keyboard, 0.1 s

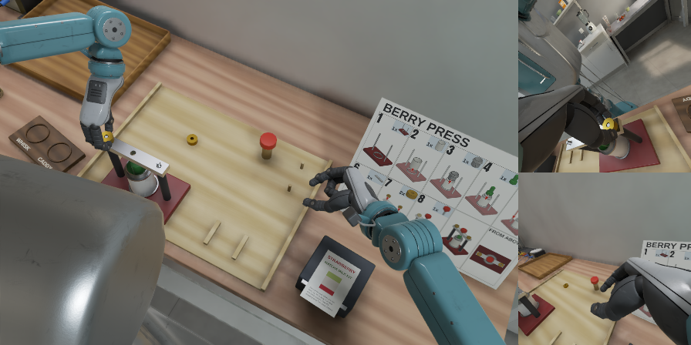R 137 735 403, -71 67 23, 31 0 95, 15, tips 15 25 125, 15 68 126, 7 44 74. L -274 780 547, 0 100 0, 17 0 99, 20, tips 15 -28 124, 21 -64 125, 4 -63 125. Camera 960, 4 86 51, 100 -5 0

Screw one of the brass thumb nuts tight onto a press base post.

L> r1 x14 thumb 0 6 1 index 0 -4 0 middle 0 -3 0
